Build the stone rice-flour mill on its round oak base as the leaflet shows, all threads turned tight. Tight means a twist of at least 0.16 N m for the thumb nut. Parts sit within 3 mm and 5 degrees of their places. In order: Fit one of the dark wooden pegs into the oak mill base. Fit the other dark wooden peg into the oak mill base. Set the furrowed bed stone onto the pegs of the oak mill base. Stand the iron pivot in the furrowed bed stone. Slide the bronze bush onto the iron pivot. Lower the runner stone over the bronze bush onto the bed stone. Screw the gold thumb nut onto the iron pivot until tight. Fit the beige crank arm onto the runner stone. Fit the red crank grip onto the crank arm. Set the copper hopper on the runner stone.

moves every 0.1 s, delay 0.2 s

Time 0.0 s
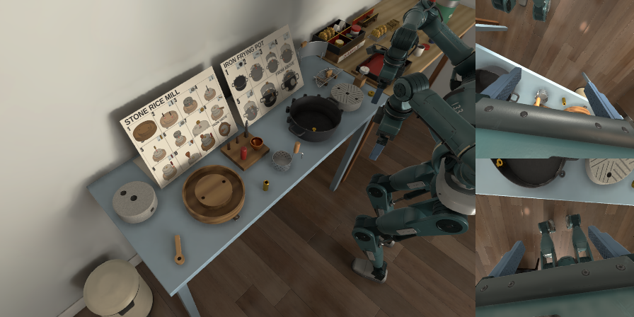C553 R635697474499600501549500587110e676656535 L611684402500600500452500412110e642636334

hold
R500497500 L500497500
R500490500e500491500 L500490500e500491500
R500482500e500482500 L500482500e500482500
R500477500e500478500 L500478500e500478500
R500478500e500478500 L500478500e500479500
R500482500e500480500 L500481500e500480500
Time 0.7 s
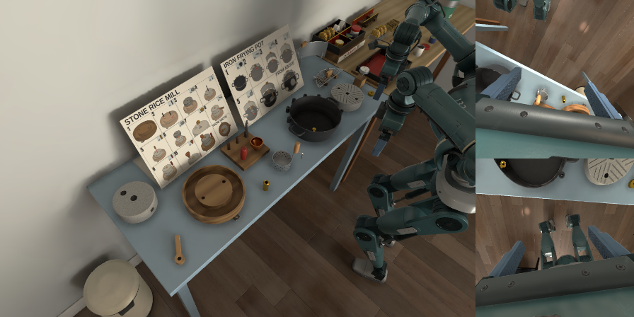C553 R635691474499600501549500587110e676651535 L611678402500600500452500412110e642633334

R500489500e500486501 L500489500e499485499
hold
hold
hold
hold
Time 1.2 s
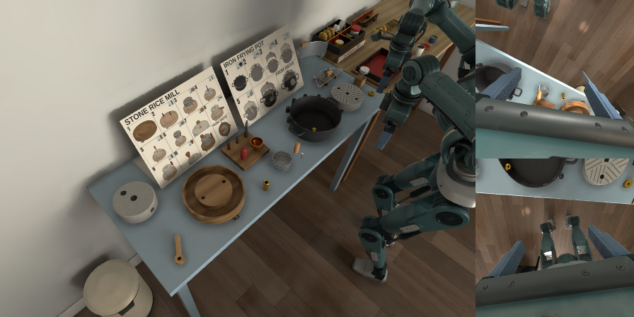C553 R635684474499600501549500587110e676643535 L611672402500600500452500412110e642624334

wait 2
L498499499501499500500
L496499497502497500500
L493499494503495500500
L491498492504493500500e504507492
L488498490505492500500e505509490
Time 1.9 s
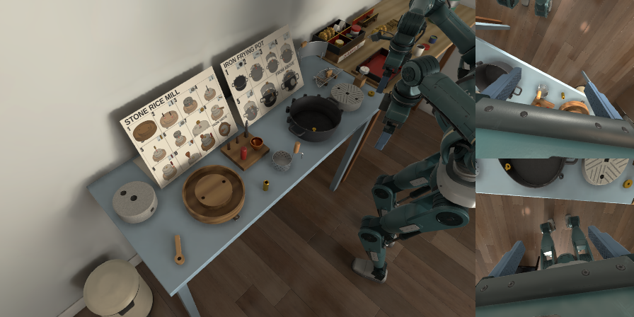C553 R635684474499600501549500587110e676643535 L610671401500600501453501412110e642625333

L485499488507490500500e504512488
L483500485508488499500e504516486
L482502483509487498500e503519485
L480504481509486498500e502522485
L478506480509486497500e501524485
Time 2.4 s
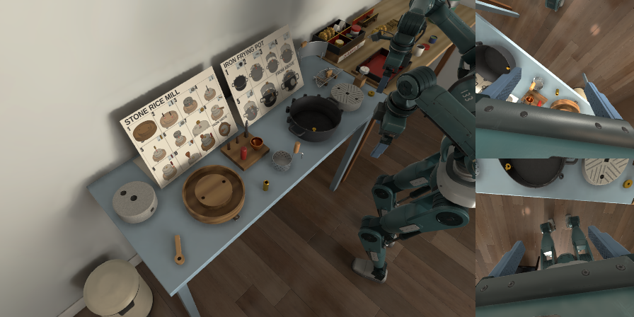C553 R635684474499600501549500587110e676643535 L603671395499599513469512406110e644631327

L478510480510485496500e499527486
L477514481510485495500
L477518483510486494500e496531489
L477522486510486493500e492534492
L477526490509487492500e489534495
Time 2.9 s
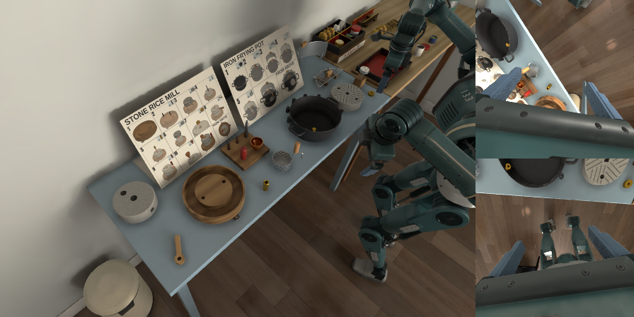C553 R635684474499600500549500587110e676643535 L591675384500595532497532405110e644645319

L477530494508488491500e487533498
L477533500507489491500e483533502
L478534506505491491500e479530506
L480535511503493490500e477527510
L481535516502494490500e476525514
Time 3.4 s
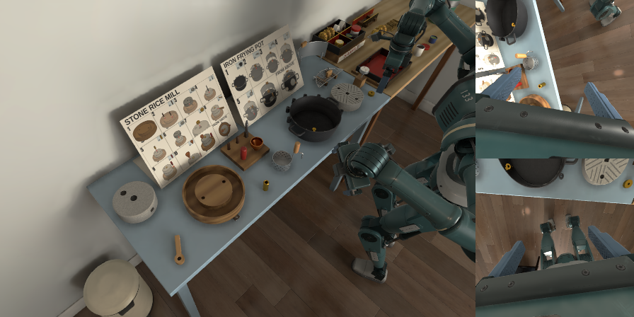C553 R635684474499600501549500587110e676643535 L578690379504587548525546415110e637664317

Re500501500 L481534520500495491500e475521517
L482531523497496493500e474516519
L482529527495497494500e471511523
L484527527493498494500e472506525
L485521524492498496500e474499525
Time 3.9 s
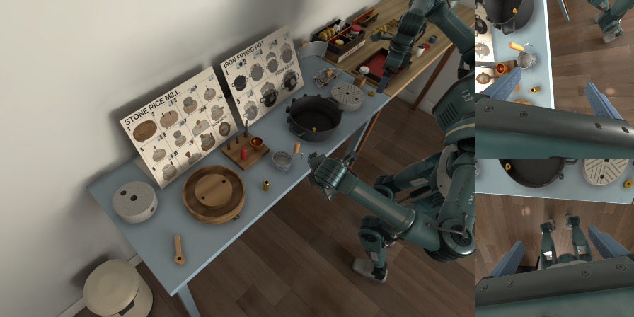C553 R635684474499600501549500587110e676643535 L568708388514585552542542420110e624676324

L485517522490499498500e476495526
L485513519489499500500e479493525
L485510516488499501500e481490524
Re500501500 L484506513488498502500e484486524
Re500500500 L483501509488498504500e486484522
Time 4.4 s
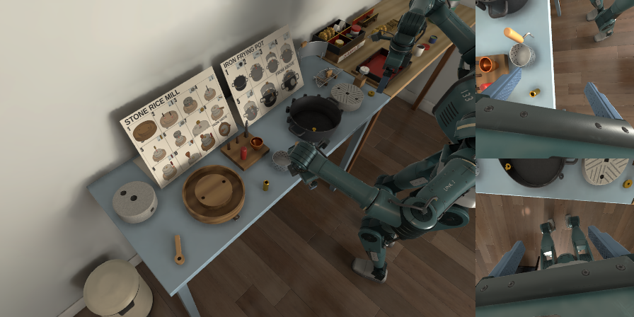C553 R635684474499600501549500587110e676643535 L559719401519591538547526416110e610676339

L483498506488498505500e489484521
L484496503489497505500e491483519
L484493501490497506500e493481517
L485491500491498506500e495483515
L486491498491498506500e496487513
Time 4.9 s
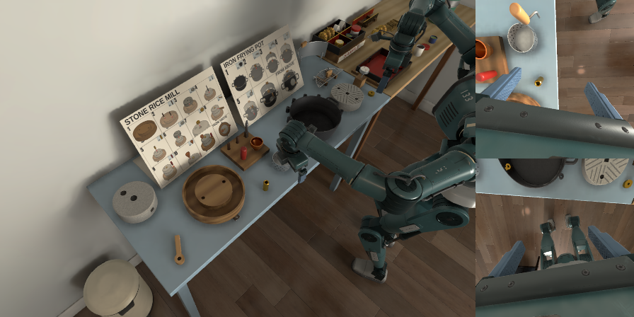C553 R635684474499600501549500587110e676643535 L550720405512598518550509414110e603668351

L488491497492498505500e498487511
L490491498494498504500e499488509
L492493498496498504500e499492506
L494496498497499503500e500496503
L497498499e500497502
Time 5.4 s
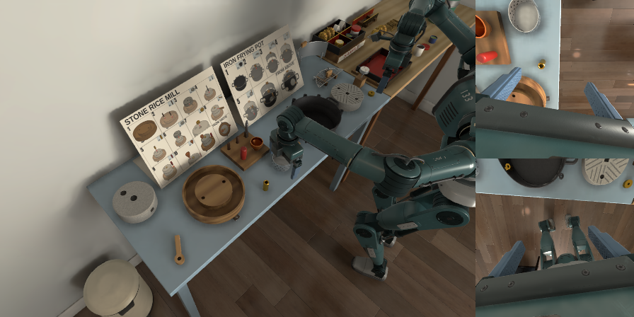C553 R635684474499600501549500587110e676643535 L543715404503600503553501415110e601660358

hold
hold
hold
B504503494
B514509479
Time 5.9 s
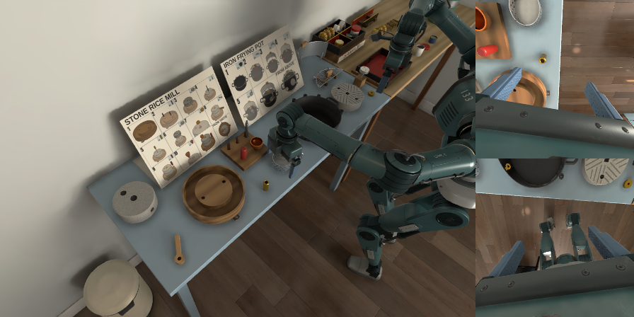C553 R635684474499600501549500587110e676643535 L541714404500600500554500416110e600658359

B527516461
B537521447
B543524439
B543524438
L501499500 B539522443
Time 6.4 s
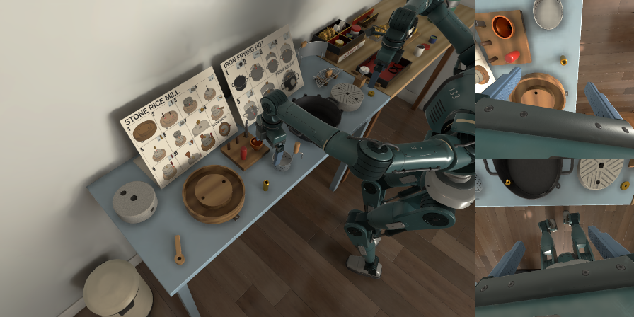C553 R628684481499600501558500582110e676643538 L528714421500600500544500410110e582658371

B531518454
B520512470
hold
hold
hold
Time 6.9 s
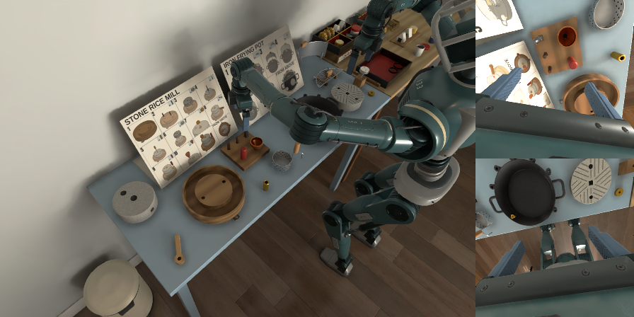C553 R617685497500600500572500569110e675643544 L507714457500600500527500404110e551658397

hold
hold
hold
hold
L494511498499500504460
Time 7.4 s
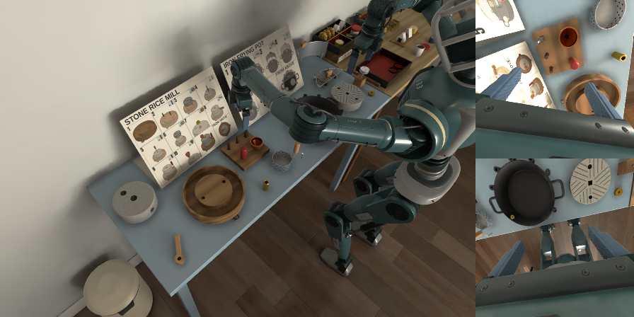C553 R618684497500600501572500569110e675643543 L508714457500600500527500404110e552658397

L488524497498500507460
L483534495497500510460
L480538495497500512460
L481540495497500512460
L484538496498500510460
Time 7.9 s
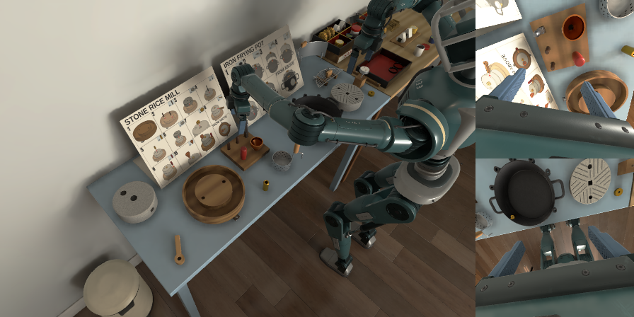C553 R618684497499600501572500569110e675643544 L503723456491600497527500404092e551661397

L490532497499500507462
L495524499
L498513500500500501500
hold
hold
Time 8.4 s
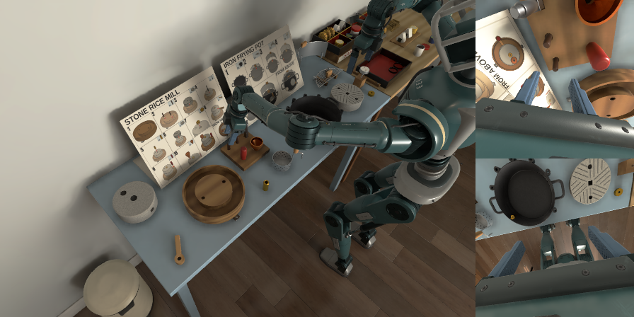C553 R618684497499600501572500569110e675643543 L496741454476597493527500404047e550668398

hold
hold
L500510499
L499521499
L499526499
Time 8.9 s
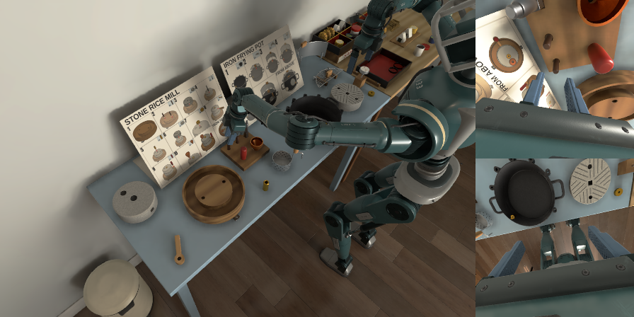C553 R618684497499600501572500569110e675643544 L496742454475597493527500404036e550668399

L500523500500500501500
L501513501
hold
hold
hold
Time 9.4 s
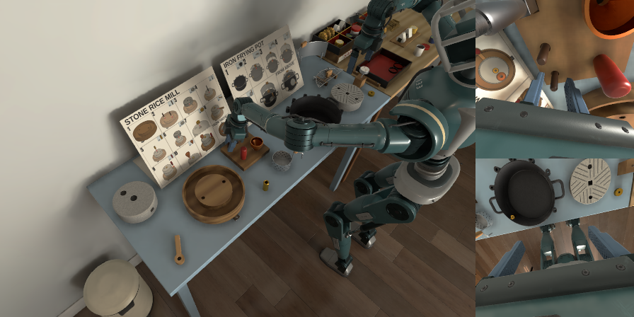C553 R618684497499600501572500569110e675643544 L496753453475596493528500404036e550673401

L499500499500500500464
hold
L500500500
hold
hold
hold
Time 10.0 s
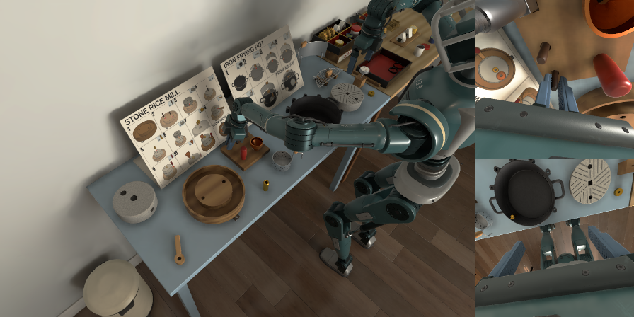C553 R618684497499600501572500569110e675643544 L496753453475596493528500404012e550673401

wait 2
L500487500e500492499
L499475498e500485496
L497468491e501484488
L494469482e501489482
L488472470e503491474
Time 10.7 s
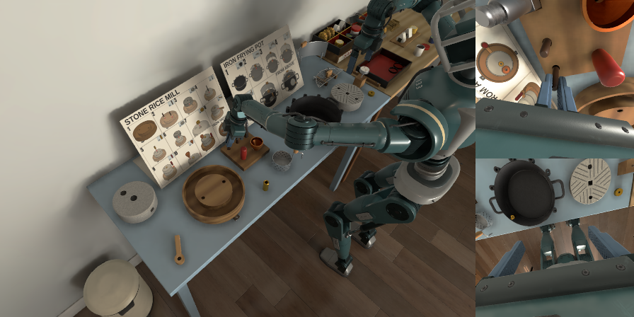C553 R617684497500600501572500569110e675643543 L495747453474596493527500404011e550670400

L484476459
L483483451499499500500
L482489450
L480494449
L481498449
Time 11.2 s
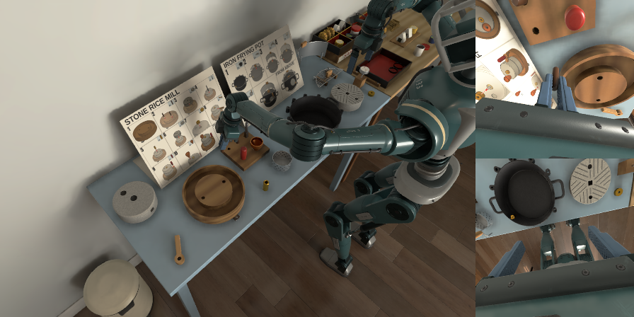C553 R618684497499600501572500569110e675643544 L489733435475596493528500404010e552665385

L481500449
L481500449500500500500
L482502450
L483505453
L487511465
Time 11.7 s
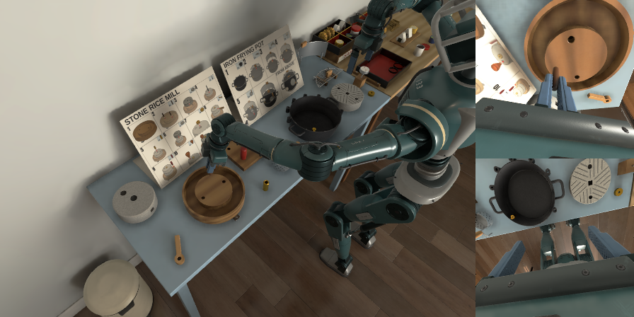C553 R618684497499600501572500569110e675643544 L480732407475597493528500404010e556668372

L492514479
L496510491
L499503497
hold
hold
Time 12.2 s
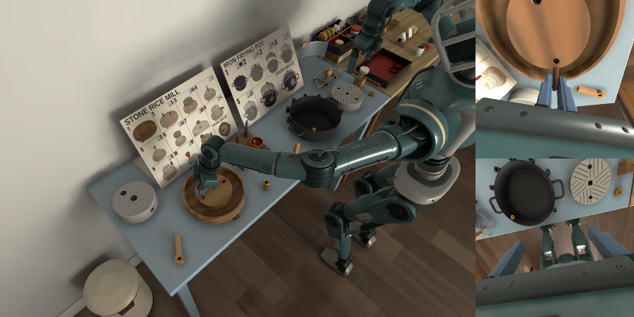C553 R618684497499600501572500569110e675643544 L474737391475596493528500404010e557671370

L500500501
L501502502
L502504502
L502506502
L502506501
L501506501
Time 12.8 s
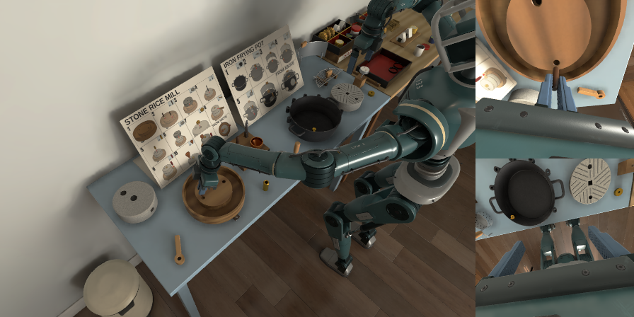C553 R618684497499600501572500569110e675643544 L474738391475596493528500404010e557671370

L500506500
L500505500
L500505500
L500506500
L500506500
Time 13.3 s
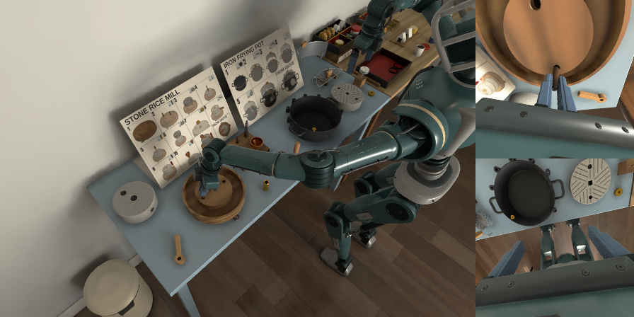C553 R618684497499600501572500569110e675643543 L475741391475596493528500404010e557672370

L500506500
L501507501
L501506501
L501505501501500499500
L501506501
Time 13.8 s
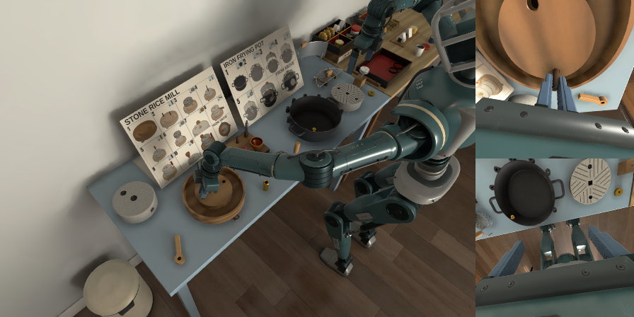C553 R618684497499600501572500569110e675643544 L474744391474596492528500404010e556673370

L501506501
L501506501
hold
hold
L500501500500500500500
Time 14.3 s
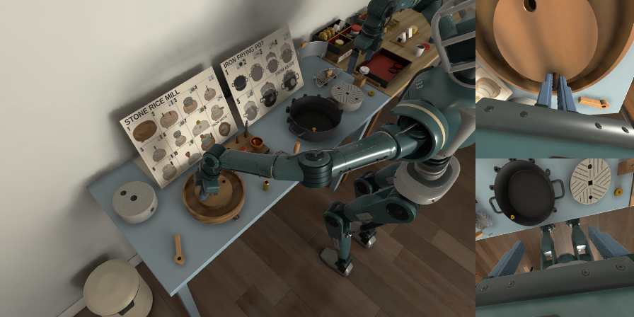C553 R618684497499600501572500569110e675643544 L474747391474596493528500404010e556673371

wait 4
L500500500
hold
hold
hold
L500501500500500500526
L501501501
L501502501500501499500
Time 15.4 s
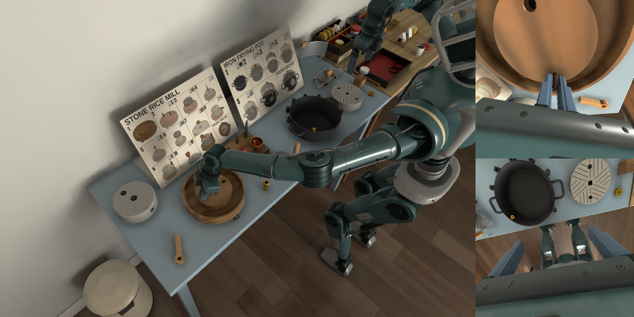C553 R618684497499600501572500569110e675643544 L475747391474596493528500404010e556673371

hold
hold
hold
hold
hold
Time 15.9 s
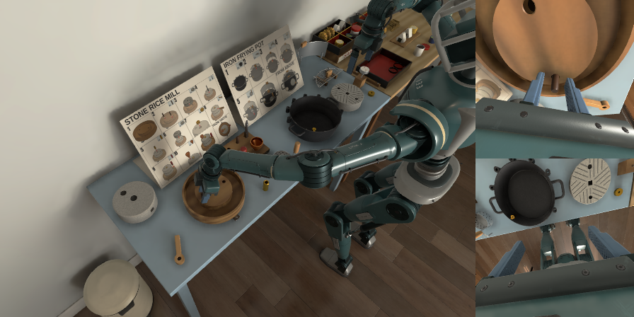C553 R618684497499600501572500569110e675643544 L475747391475597493528500404036e556674371

L500494500
L500482500
L501473502501498500500
L503471507502495498500
L508477517502493497500
L515490533503491496500
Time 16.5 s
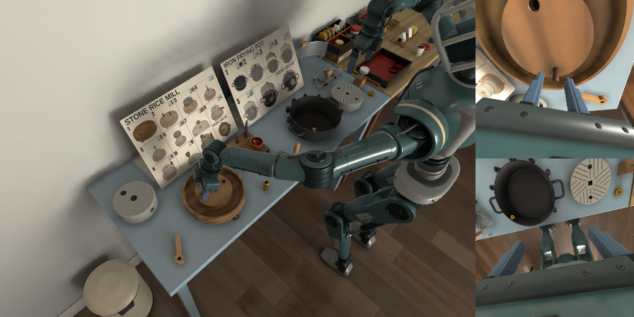C553 R618684497499600501572500569110e675643544 L475741392475597493528501404036e557672370

L520500545503490496500
L522505550503490495500
L523505551503491495500
L523504551503491496500e493495522
L523504550503491496500
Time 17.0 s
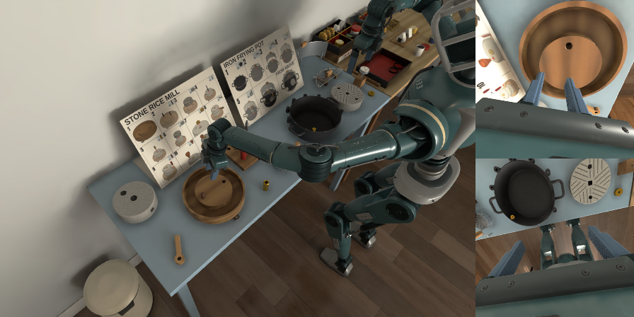C553 R618684497499600501572500569110e675643543 L483735410483598495544503410036e555670375

L523504551503490495500
L523505550502490495500
L522504551502491495500
L522505550502491495500
L521507548502491496500
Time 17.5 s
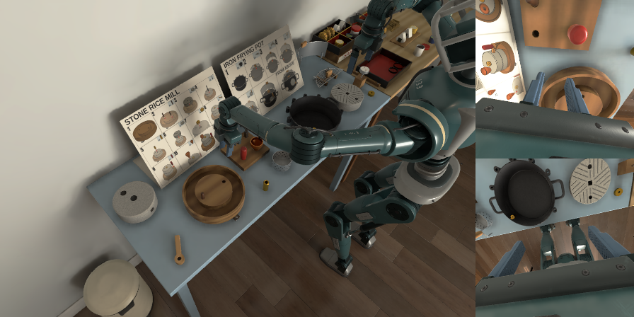C553 R618684497499600501572500569110e675643543 L495738438492600498560503420036e551669388

L519511542502492497500
L513515529502495497500
L508515517501497498500
L503509507
hold
